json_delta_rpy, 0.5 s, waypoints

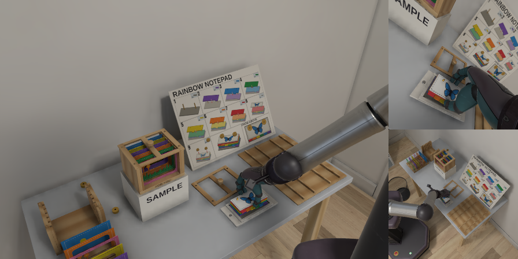R 468 235 44, -1 1 -100, 79 62 0, 47, tips 16 15 125, 24 77 125, 6 77 125, -10 41 61, -22 40 55. Base. Camera -268 314 811, 81 10 -57, 12 -99 -1

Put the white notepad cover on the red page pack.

{"arm": {"position": {"x": -0.5, "y": -0.1, "z": -0.4}, "grip": 0.51, "thumb": {"thumb_x": 0.1, "thumb_y": -2.0, "thumb_z": -0.2}, "index": {"index_x": -0.2, "index_y": 2.3, "index_z": 0.1}, "middle": {"middle_x": 0.0, "middle_y": 2.3, "middle_z": 0.1}, "ring": {"ring_x": 0.3, "ring_y": -0.1, "ring_z": 0.1}, "little": {"little_x": 0.5, "little_y": -0.6, "little_z": 0.7}}}
